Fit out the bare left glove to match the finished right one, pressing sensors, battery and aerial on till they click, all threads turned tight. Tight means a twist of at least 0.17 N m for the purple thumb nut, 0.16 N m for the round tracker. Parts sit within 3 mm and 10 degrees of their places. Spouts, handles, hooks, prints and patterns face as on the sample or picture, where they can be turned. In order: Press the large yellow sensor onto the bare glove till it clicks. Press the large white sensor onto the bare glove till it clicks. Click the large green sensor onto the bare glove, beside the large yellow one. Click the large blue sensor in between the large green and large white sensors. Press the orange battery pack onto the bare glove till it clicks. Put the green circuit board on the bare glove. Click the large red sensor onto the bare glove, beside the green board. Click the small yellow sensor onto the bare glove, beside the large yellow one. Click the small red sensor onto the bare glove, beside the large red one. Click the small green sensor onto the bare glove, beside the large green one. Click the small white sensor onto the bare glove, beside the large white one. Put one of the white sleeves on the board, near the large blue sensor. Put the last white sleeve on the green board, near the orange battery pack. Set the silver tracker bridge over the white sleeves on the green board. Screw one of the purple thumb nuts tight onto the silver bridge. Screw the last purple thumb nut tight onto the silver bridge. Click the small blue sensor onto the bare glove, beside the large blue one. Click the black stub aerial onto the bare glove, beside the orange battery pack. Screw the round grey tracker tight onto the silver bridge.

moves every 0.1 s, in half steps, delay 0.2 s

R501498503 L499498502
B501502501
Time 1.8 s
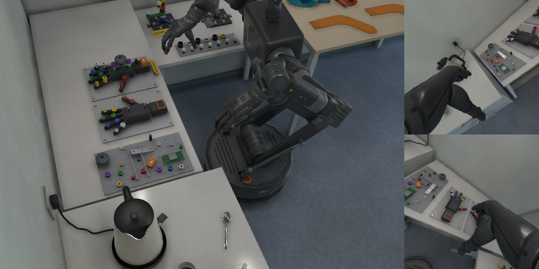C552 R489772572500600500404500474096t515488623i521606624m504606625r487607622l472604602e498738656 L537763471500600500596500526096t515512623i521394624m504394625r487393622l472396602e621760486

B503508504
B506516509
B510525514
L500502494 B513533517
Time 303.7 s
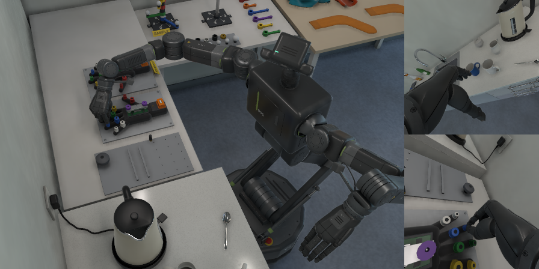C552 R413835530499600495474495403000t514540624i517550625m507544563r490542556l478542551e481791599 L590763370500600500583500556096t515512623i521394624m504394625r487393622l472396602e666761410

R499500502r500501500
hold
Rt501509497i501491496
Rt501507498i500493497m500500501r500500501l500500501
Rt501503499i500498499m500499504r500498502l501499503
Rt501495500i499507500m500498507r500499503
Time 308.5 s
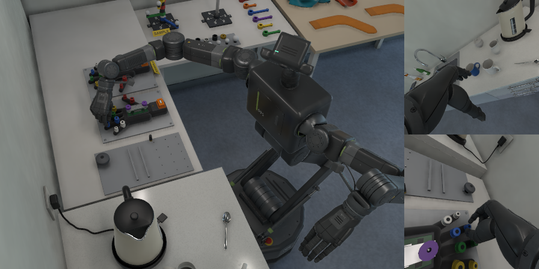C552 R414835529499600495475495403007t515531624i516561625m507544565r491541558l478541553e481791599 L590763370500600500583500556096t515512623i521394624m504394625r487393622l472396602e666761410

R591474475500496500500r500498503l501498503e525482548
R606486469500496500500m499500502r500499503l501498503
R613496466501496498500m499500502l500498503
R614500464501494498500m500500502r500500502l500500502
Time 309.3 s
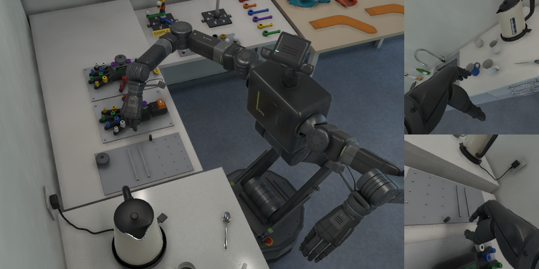C552 R451830518499600496480496402012t515528624i515566625m506543572r490539564l479539558e489788613 L590763370500600500583500556096t515512623i521394624m504394625r487393622l472396602e666761410

R533530491r500501502
R512524496
R503514499501498498500
hold
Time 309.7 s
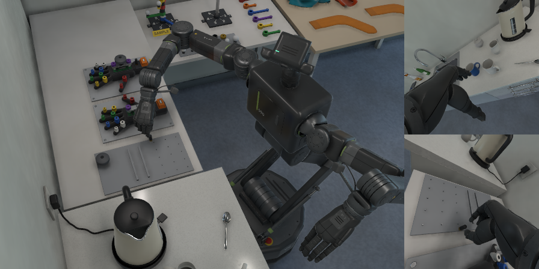C552 R459835516499600496482496402012t515528624i515566625m506543574r490540566l479539559e489789614 L590763370500600500583500556096t515512623i521394624m504394625r487393622l472396602e666761410

hold
hold
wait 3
R498514499
R498526499
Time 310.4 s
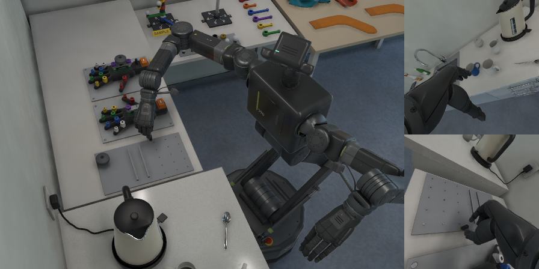C552 R459836516499600497483497401012t515528624i515566625m506543574r490541566l479539559e489789613 L590763370500600500583500556096t515512623i521394624m504394625r487393622l472396602e666761410

R500534500
R500528500
R500522500
R499514502
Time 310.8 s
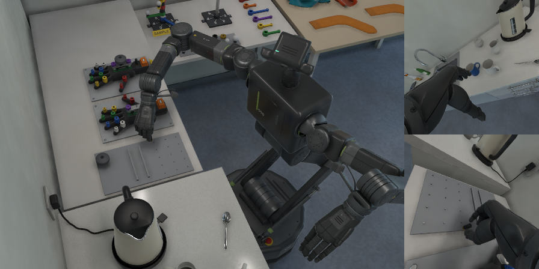C552 R459842515500600497483497401012t515528624i515566625m506543574r490541566l479539559e489790613 L590763370500600500583500556096t515512623i521394624m504394625r487393622l472396602e666761410

R499508502
hold
hold
hold
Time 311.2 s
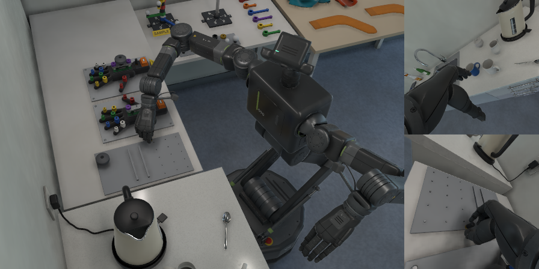C552 R459844516500600497483497401012t515528624i515566625m506543574r490541566l479539559e489791613 L590763370500600500583500556096t515512623i521394624m504394625r487393622l472396602e666761410

Rt500505500i500495500
hold
Rt500505500i500495500
Rt500504500i500495500
Rt500504500i500495500
Rt500502500
